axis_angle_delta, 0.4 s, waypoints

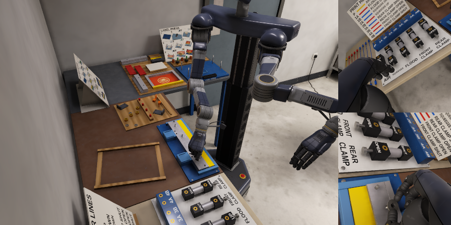R 512 139 60, 0 1 -100, 93 36 0, 8, tips 18 31 107, 18 62 108, 6 45 63, -10 43 56, -22 42 51. L 401 560 273, 0 0 -100, -92 38 0, 96, tips 15 12 123, 21 -106 124, 4 -106 125, -13 -107 122, -28 -104 102. Base. Camera 1257 632 1014, -58 -55 -60, -68 73 -1

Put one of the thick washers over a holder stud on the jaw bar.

right position: 0.2 0.0 -0.2; rotation: 0.99 0.13 0.00 2.2; gripper: 0.0; thumb: 0.0 0.5 -0.3; index: 0.1 -0.6 -0.3; middle: 0.0 0.0 0.0; ring: -0.1 0.0 0.0; little: 0.0 0.0 0.0
left position: 0.0 0.0 0.0; rotation: -0.15 0.99 0.02 0.1
base: 0.0 0.0 0.0
